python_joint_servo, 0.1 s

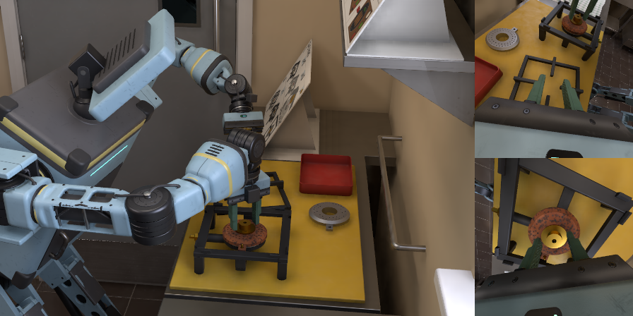R joints 121 0 -82 78 -90 98 -61, 493 72 102, 0 1 -100, 65 76 1, 49. L joints 74 112 -54 126 -33 43 -67, 385 363 129, 40 -67 -62, -86 -52 1, 34. Torso joints 386. Base. Camera 1033 -1342 1057, -33 83 -46, 93 37 1
right.servo_j([2.106, -0.005, -1.427, 1.354, -1.565, 1.713, -1.072])
right.gripper.move(0.049)
left.servo_j([1.287, 1.948, -0.950, 2.205, -0.580, 0.750, -1.173])
left.gripper.move(0.034)
torso.move(0.386)
base.move(0.000, 0.000, 0.000)

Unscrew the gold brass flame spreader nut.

right.servo_j([2.103, -0.004, -1.425, 1.349, -1.560, 1.713, -0.579])
